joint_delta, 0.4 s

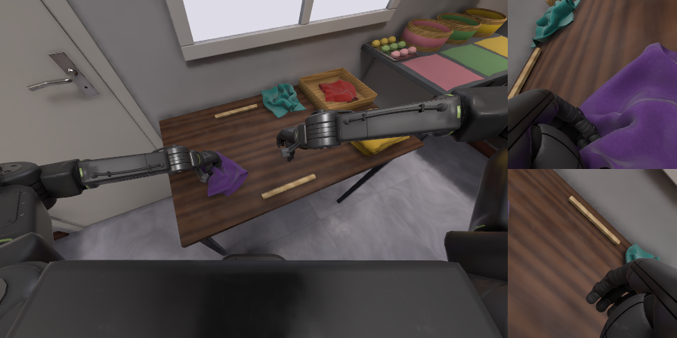R joints 103 45 -118 127 47 -56 79, 462 -100 899, 0 -1 -100, 94 35 -1, 50, tips 13 8 104, 17 71 105, 3 71 105, -10 71 102, -23 72 92. L joints 64 55 -96 114 34 -43 50, 471 152 773, 2 0 -100, -86 51 -2, 20, tips 12 -20 104, 18 -52 105, 4 -54 104, -11 -53 102, -23 -54 92. Torso joints 680. Base. Head 0 58. Camera 121 0 1336, 53 0 -85, 0 -100 0

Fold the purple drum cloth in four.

R500500500499501500499501t500500500i501501500r500500500l500499500 L494488502482493511502480t502482496i500510498m500506500r500506500l500505500 B500500500 E500500
